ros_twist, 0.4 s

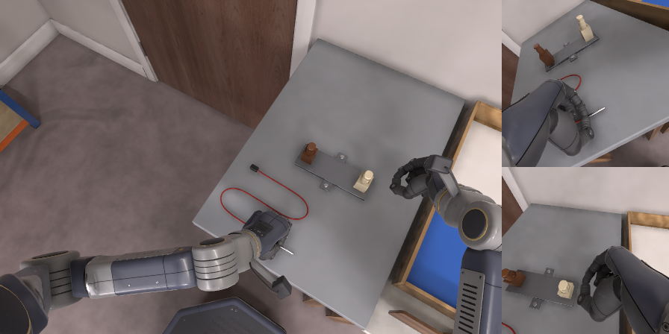R 611 -93 855, -10 55 -83, 98 -7 -17, 0, tips 17 39 106, 19 51 108, 6 43 69, -10 41 61, -21 40 55. L 393 38 755, 0 -19 -98, -100 1 0, 0, tips 18 -38 106, 19 -52 107, 7 -43 71, -10 -40 63, -21 -39 57. Base. Camera 265 -7 1493, 31 25 -92, 55 -84 -4

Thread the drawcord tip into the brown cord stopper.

right_twist: {linear: {x: 0.000, y: 0.000, z: 0.000}, angular: {x: 0.00, y: 0.00, z: 0.00}}
right_gripper: {position: 0.000}
right_thumb: {thumb_x: 0.000, thumb_y: 0.000, thumb_z: 0.000}
right_index: {index_x: 0.000, index_y: 0.000, index_z: 0.000}
right_middle: {middle_x: 0.000, middle_y: 0.000, middle_z: 0.000}
right_ring: {ring_x: 0.000, ring_y: 0.000, ring_z: 0.000}
right_little: {little_x: 0.000, little_y: 0.000, little_z: 0.000}
left_twist: {linear: {x: 0.037, y: 0.026, z: 0.087}, angular: {x: 0.01, y: -0.03, z: 0.00}}
left_gripper: {position: 0.000}
left_thumb: {thumb_x: 0.000, thumb_y: 0.000, thumb_z: 0.000}
left_index: {index_x: 0.001, index_y: 0.000, index_z: 0.000}
left_middle: {middle_x: 0.000, middle_y: 0.000, middle_z: -0.010}
left_ring: {ring_x: 0.000, ring_y: 0.000, ring_z: -0.010}
left_little: {little_x: 0.000, little_y: -0.003, little_z: -0.006}
cmd_vel: {linear: {x: 0.000, y: 0.000}, angular: {z: 0.000}}
